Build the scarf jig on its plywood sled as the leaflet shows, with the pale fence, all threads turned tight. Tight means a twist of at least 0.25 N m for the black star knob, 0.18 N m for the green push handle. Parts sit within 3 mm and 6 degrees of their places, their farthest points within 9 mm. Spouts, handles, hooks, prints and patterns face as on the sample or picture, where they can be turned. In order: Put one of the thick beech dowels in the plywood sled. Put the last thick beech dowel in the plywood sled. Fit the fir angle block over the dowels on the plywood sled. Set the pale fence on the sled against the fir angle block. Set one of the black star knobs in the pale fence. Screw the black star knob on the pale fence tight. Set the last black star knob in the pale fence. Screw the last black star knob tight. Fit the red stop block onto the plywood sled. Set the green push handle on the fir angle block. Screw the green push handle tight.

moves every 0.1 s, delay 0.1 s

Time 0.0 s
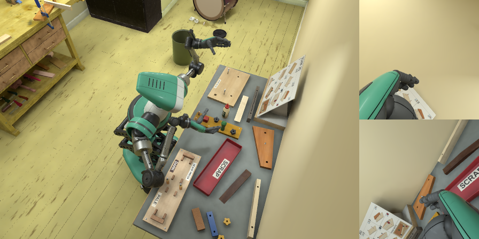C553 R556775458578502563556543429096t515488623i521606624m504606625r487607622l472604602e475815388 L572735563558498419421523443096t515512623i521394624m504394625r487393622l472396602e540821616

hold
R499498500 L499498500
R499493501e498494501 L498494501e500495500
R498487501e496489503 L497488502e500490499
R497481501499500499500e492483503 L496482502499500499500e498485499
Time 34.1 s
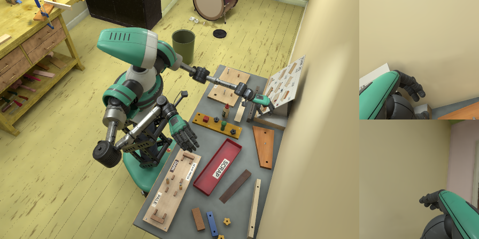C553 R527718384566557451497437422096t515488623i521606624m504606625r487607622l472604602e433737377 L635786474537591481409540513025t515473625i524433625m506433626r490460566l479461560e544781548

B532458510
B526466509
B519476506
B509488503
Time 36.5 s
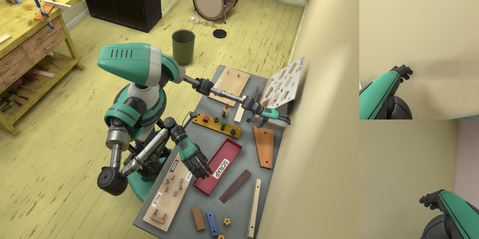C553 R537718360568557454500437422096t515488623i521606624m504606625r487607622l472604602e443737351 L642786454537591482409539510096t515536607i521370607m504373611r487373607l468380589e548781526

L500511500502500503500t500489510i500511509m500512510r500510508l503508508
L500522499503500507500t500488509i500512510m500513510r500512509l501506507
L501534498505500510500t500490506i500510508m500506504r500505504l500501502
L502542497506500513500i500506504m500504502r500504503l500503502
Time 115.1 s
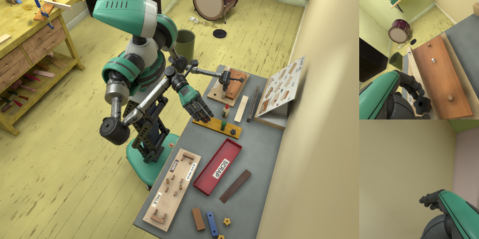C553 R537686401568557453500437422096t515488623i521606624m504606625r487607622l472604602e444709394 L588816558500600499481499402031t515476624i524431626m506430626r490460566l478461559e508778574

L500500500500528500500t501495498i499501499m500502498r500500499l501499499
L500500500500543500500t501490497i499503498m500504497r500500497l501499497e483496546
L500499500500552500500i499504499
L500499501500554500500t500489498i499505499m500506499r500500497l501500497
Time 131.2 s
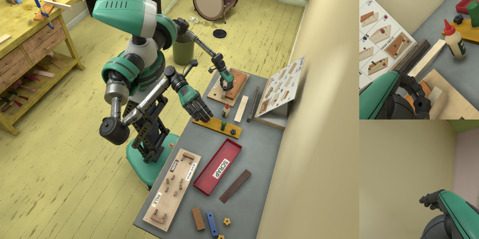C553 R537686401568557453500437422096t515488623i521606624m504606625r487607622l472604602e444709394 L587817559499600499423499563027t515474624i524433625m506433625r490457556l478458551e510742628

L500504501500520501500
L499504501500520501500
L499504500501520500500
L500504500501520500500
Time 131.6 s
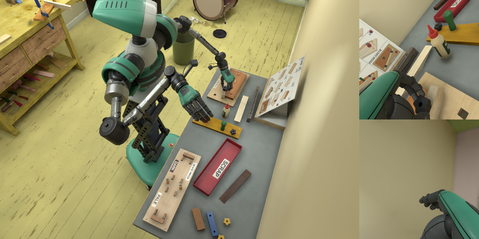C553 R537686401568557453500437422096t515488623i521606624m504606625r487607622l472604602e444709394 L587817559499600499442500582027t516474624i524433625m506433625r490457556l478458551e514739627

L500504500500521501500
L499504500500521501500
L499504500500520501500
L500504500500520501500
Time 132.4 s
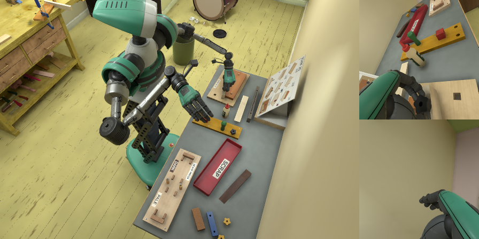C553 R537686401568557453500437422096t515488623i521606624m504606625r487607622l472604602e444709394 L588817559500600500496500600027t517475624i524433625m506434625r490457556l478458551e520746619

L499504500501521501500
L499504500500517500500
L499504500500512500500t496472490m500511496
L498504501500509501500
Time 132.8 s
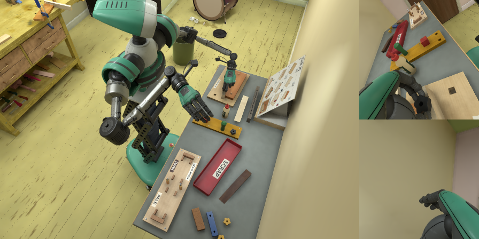C553 R537686401568557453500437422096t515488623i521606624m504606625r487607622l472604602e444709394 L588817558499600500523500597026t519475624i523432625m506434625r490457556l478458551e524749614

L498504501500508501500
L498504501501508501500t493472490
L498504500501508500500
L499504500500508500500
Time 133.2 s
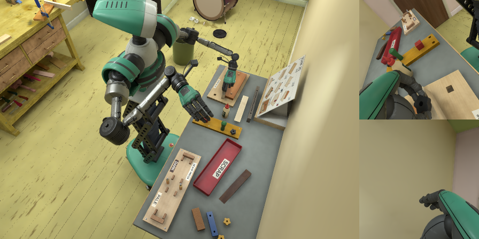C553 R537686401568557453500437422096t515488623i521606624m504606625r487607622l472604602e444709394 L588817558499600500533500594026t519474624i523432625m506434625r490457556l478458551e526749612

L499504501500508501500
L499504501500508501500t492472490
L499504501501508500500
L499504501501508500500t491472490
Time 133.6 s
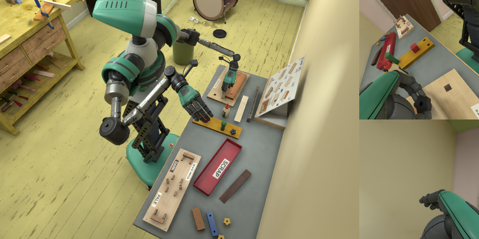C553 R537686401568557453500437422096t515488623i521606624m504606625r487607622l472604602e444709394 L588817558499600500541501591026t520474624i523432625m506434625r490457556l478458551e528750609

L499504501500508500500
L499504501500508501500t490472490i499514496
L499504501501508501500
L501500500500498500500
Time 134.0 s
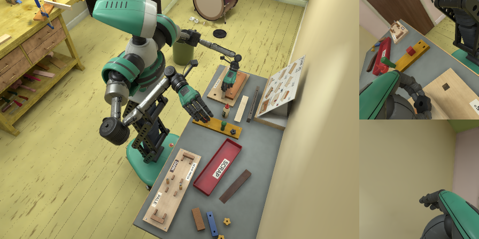C553 R537686401568557453500437422096t515488623i521606624m504606625r487607622l472604602e444709394 L588817558499600500550501587026t519474624i523432625m506434625r490457556l478458551e530750607

Lt488472490
hold
hold
L500501500
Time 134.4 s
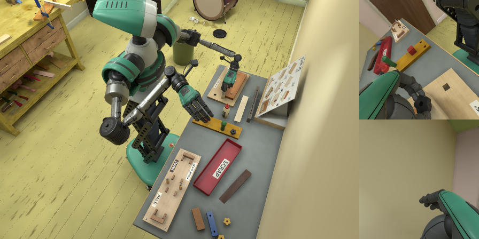C553 R537686401568557453500437422096t515488623i521606624m504606625r487607622l472604602e444709394 L588817558499600500548501588027t518474624i524432625m506433625r490457556l478458551e529750608

L500501500500502500500t495482495i499509498m500508497
Lt498496499i500502500m500502500
Lt500501500i500499500m500499500
Lt499501500i500499500m500498500
Lt498501500i500498500m500498500
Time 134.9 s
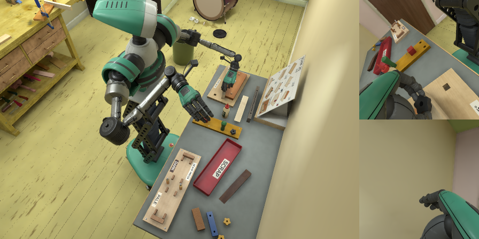C553 R537686401568557453500437422096t515488623i521606624m504606625r487607622l472604602e444709394 L588817558500600499549501587030t520476624i524431625m506432625r490457556l478458551e529750608

Lt498502500i500498500m500497500
Lt497507500i500493500m500492500r500501502l500501501
Lt496508500i500494500m501492500r500503503l500502505
L500499500t497505500i500496500r500502506l500501504
Lm500499500r500501504l501502504
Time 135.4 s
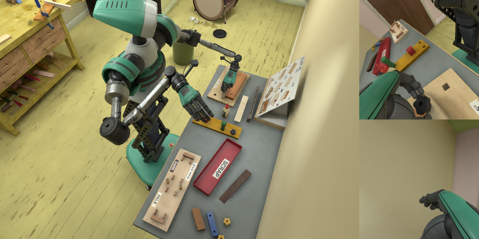C553 R537686401568557453500437422096t515488623i521606624m504606625r487607622l472604602e444709394 L588817558499600500549501587043t517482624i524424626m506425625r490459558l478459552e529750608

Lt499499500l501501504
Lt500499500r500500502l501501504
L500498500r500500502
L500491500r500500502
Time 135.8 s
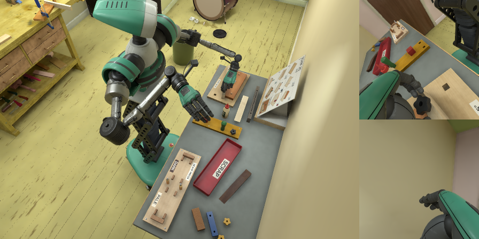C553 R537686401568557453500437422096t515488623i521606624m504606625r487607622l472604602e444709394 L588817558499600500549501587045t515483624i524424626m506423625r490460562l479461558e529750608

L499483500500499500500r500500502
L497477498499496500500r500500502
L491476494497494499500r500500502
L477482482496491499500
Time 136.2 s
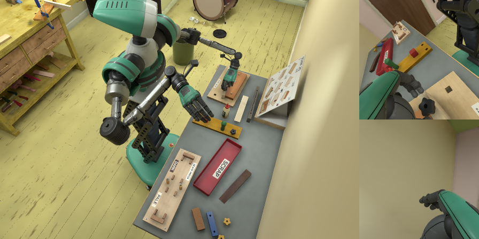C553 R538686401568557453500437422096t515488623i521606624m504606625r487607622l472604602e444709394 L588811558500600499547501588045t515483624i524423625m506424625r490460565l479461559e528748611

L465489472495489499500
L458492467495489499500
L457493465495489499500
L460494463495489500500e485489517
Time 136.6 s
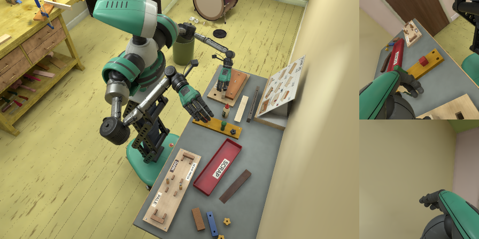C553 R537686401568557453500437422096t515488623i521606624m504606625r487607622l472604602e444709394 L578806550502600494536505593045t515483624i524423626m506424625r490460566l479461559e520744621

L465494460494488500500e490494510
L473494456494488499500
L480494451494488499500
L489493448494487499500
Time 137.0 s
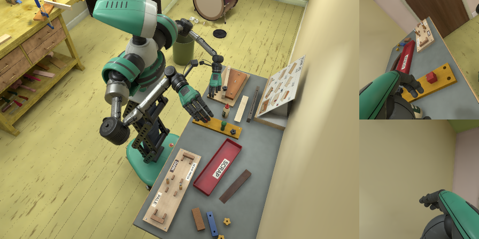C553 R537686401568557453500437422096t515488623i521606624m504606625r487607622l472604602e444709394 L561803531505599487517512598045t515483624i524423625m506424625r490460566l479461559e515743625

L497494447494486498500
L503494447494486498500
L508495447494487499500
L512495448494487499500
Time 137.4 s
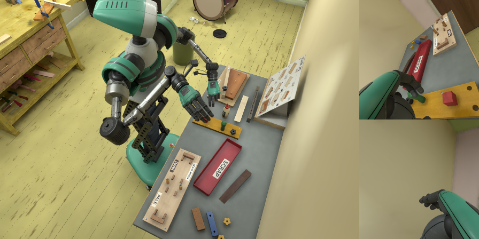C553 R537686401567557453500437422096t515488623i521606624m504606625r487607622l472604602e444709394 L559800509510598481499520598045t515483624i524423625m506424625r490460566l479461559e516755615

L515496449495487498500
L517497449495488498500
L519497449496489499500
L519497449496489499500
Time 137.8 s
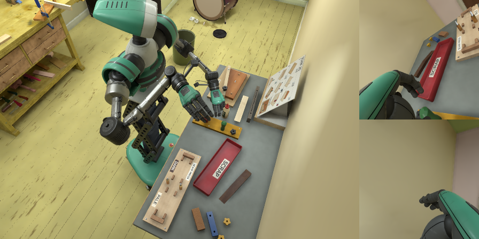C553 R537686401567557453500437422096t515488623i521606624m504606625r487607622l472604602e444709394 L564798489515596476484526595045t515483624i524423625m506424625r490460566l479461559e518767596

L518497450496489498500
L517497453496489498500
L515498459496490499500
L511499471497493499500
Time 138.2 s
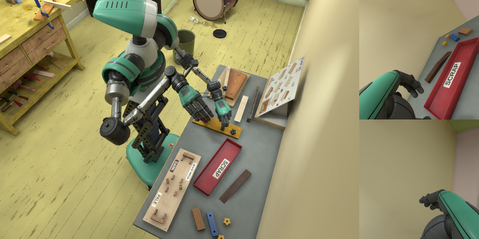C553 R537686401567557453500437422096t515488623i521606624m504606625r487607622l472604602e444709394 L573796465521594472468533589045t515483624i524423625m506424625r490460566l479461559e519773575

L507500482499496499500
L504501493500498499500
hold
L500500501
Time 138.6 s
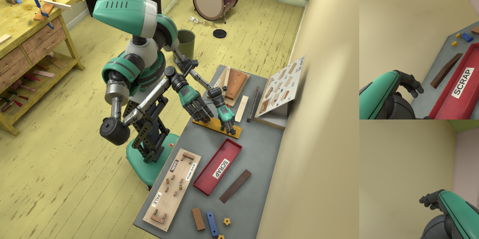C553 R537686401568557453500437422096t515488623i521606624m504606625r487607622l472604602e444709394 L576796456524593472462536586045t515483624i524423625m506424625r490460566l479461559e519773565

hold
B501502500
B504511500
B510526500
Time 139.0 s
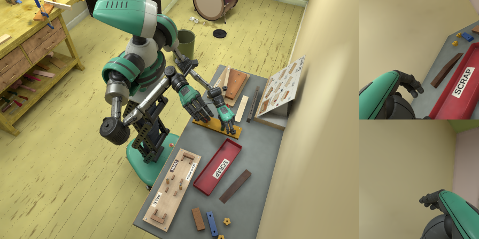C553 R537686401568557453500437422096t515488623i521606624m504606625r487607622l472604602e444709394 L576796456524593472462536585045t515483624i524423625m506424625r490460566l479461559e519773565

B515540499
B517547499
B516545500
B513536500
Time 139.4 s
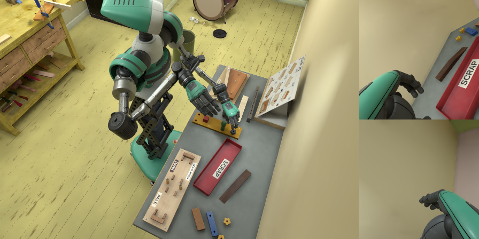C553 R547686411568557454499437422096t515488623i521606624m504606625r487607622l472604602e454709405 L586796467524593472463536586045t515483624i524423625m506424625r490460566l479461559e529773576

B507520500
hold
hold
hold
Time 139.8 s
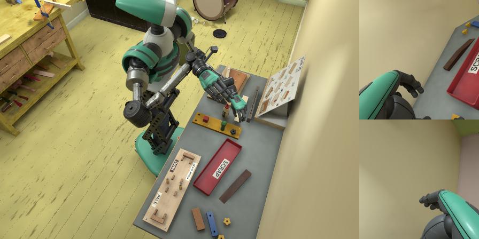C553 R558686422567557453500437423096t515488623i521606624m504606625r487607622l472604602e463709413 L596796477523593471462536585045t515483624i524423625m506424625r490460566l479461559e537773584

hold
hold
hold
hold
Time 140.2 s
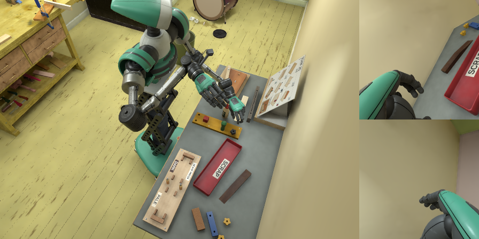C553 R554686419568557453499437422096t515488623i521606624m504606625r487607622l472604602e461709412 L593796474524593472463536586045t515483624i524423626m506424625r490460566l479461559e536773583

hold
hold
hold
L501509500503500503500
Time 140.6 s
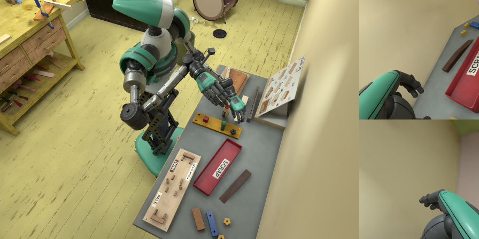C553 R555686420567557453500437422096t515488623i521606624m504606625r487607622l472604602e462709412 L594796475524593472462536585045t515483624i524423625m506424625r490460566l479461559e536773584

L502520500506500506500e510494494
L502530498510499509500e516490491
L502536497512499510500e519487488
L501538496512499511500e518485483
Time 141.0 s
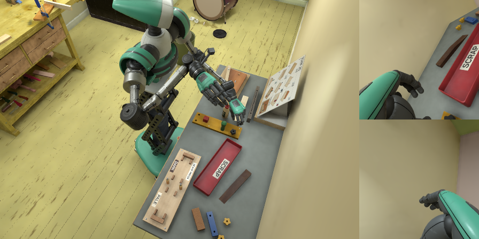C553 R555686420567557453500437422096t515488623i521606624m504606625r487607622l472604602e462709412 L594801475519596477461528587045t515483624i524423625m506424625r490460566l479461559e540771581

L501536497512499511500e513487479
L501529498510500509500
L500522499507500506500
L500511500504500503500
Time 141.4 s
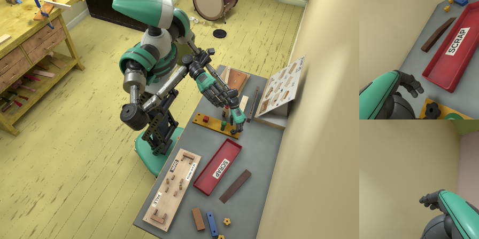C553 R555686419567557453500437422096t515488623i521606624m504606625r487607622l472604602e462709412 L594818474502600496457504590045t515483624i524423625m506424625r490460566l479461559e546766573

hold
hold
hold
L500507500
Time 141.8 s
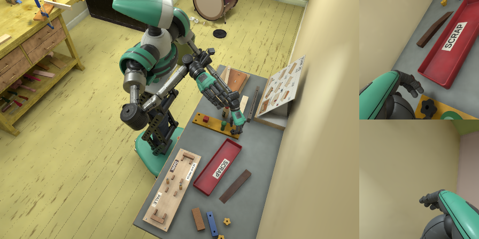C553 R555686420567557453500437422096t515488623i521606624m504606625r487607622l472604602e462709412 L594821474499600500457500590045t515483624i524423625m506424625r490460566l479461559e546765571

L500514500
L500517500
L500514500
L500508501
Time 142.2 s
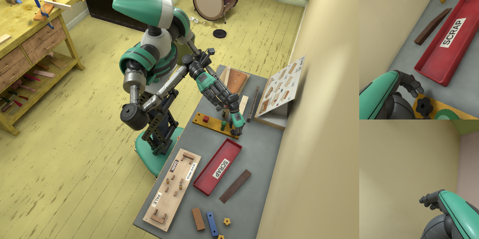C553 R555686419567557453500437422096t515488623i521606624m504606625r487607622l472604602e462709412 L594827474499600500457500590045t515483624i524423625m506424625r490460566l479461559e545765569

L500503501
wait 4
L500499500
hold
hold
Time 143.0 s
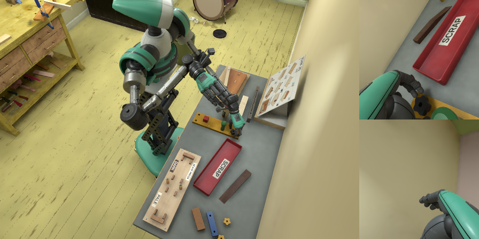C553 R555686419567557453500437422096t515488623i521606624m504606625r487607622l472604602e462709412 L594828474499600500457500590045t515483624i524423625m506424625r490460566l479461559e545766569

hold
Lt500494500i500506500m500506500
Lt500489500i500512500m500511500
Lt500488500i500512500m500512500
Lt500499500i500501500m500501500
Lt500495499i500500499m500501499r500500499
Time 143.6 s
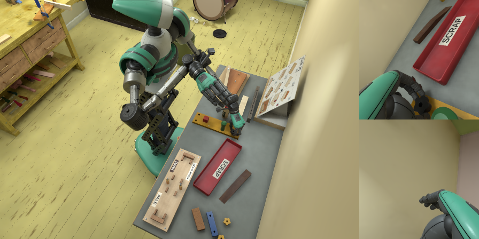C553 R555686419567557453500437422096t515488623i521606624m504606625r487607622l472604602e462709412 L594828474499600500457500590029t515476625i524432626m506432626r490460566l479461559e545766569

Lt501490497i499502499m500503498r500500497l500500498
Lt501489497i499505499m500505498l501500497
Lt501488498i499507499m500507498r500500497
Lt500489498r500500497l501499497
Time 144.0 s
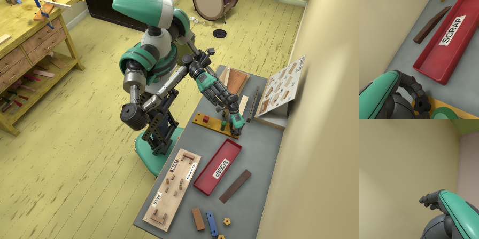C553 R555686419567557453500437422096t515488623i521606624m504606625r487607622l472604602e462709412 L594828474499600500457500590029t516475624i524431626m506431625r490460564l479461558e545766569

L500499500r500500497
Lr500500497l500500498
Lr500500497l500500498
hold
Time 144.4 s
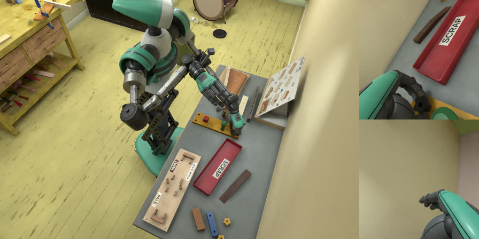C553 R555686419567557453500437422096t515488623i521606624m504606625r487607622l472604602e462709412 L594828474499600500457500590028t515475625i524432626m506432625r491460560l479460554e545766569

hold
L500489500500499500500r499499498l500499499
L501478502500496500500
L506474509500491500500
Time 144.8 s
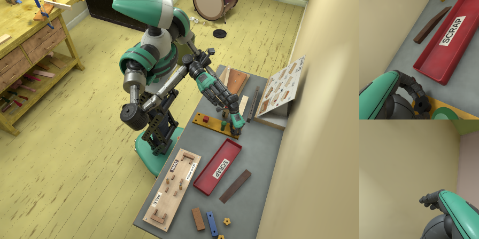C553 R555686419567557453500437422096t515488623i521606624m504606625r487607622l472604602e462709412 L594826474499600500456500590028t515475625i524432626m506432625r490460558l479460553e545766569

L512477519500485500500r500498499l500499499
L520484531500482500500
L526491541500481500500
L530495545500480500500
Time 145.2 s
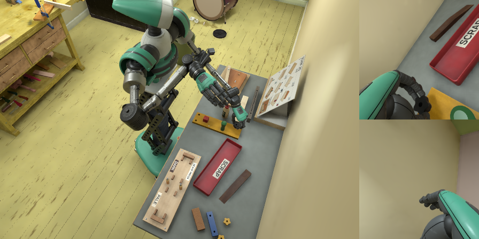C553 R555686419567557453500437422096t515488623i521606624m504606625r487607622l472604602e462709412 L599817481499600499440500580028t515475625i524432626m506432625r490458556l478459551e545767576

L530496545501480500500
L529496545501480500500
L528495544500480500500
L525496544500480500500
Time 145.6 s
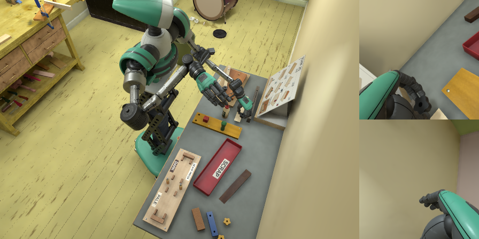C553 R555686420567557453500437422096t515488623i521606624m504606625r487607622l472604602e462709412 L611815500500600500420500559028t515475625i524432626m506432625r490458556l478459551e544768586

L522496543501480500500
L518496542501481500500e499499517
L515496542500481500500
L512496545500481500500
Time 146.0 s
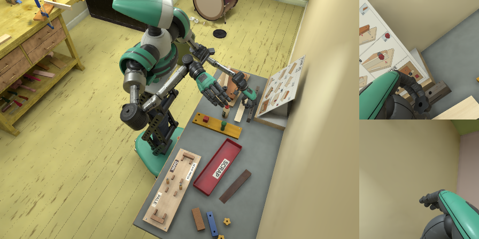C553 R555686419567557453500437422096t515488623i521606624m504606625r487607622l472604602e462709412 L620814516499600499407500537028t515475625i524432626m506432625r490458556l478459551e543769593

L508496547501481500500
L502495550501481500500
L497496552500480500500
L491496553500480500500
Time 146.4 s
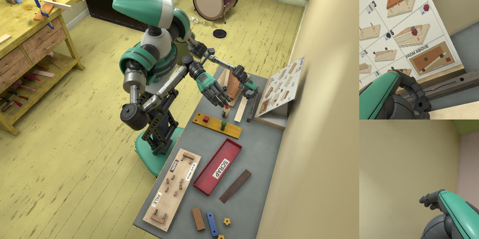C553 R555686419567557453500437422096t515488623i521606624m504606625r487607622l472604602e462709412 L624812538499600499400500507028t515475625i524432626m506432625r490458556l478459551e540769602

L486496552500480500500
L483496551501480501500
L483497548501481501500
L486498540501481500500e485499517
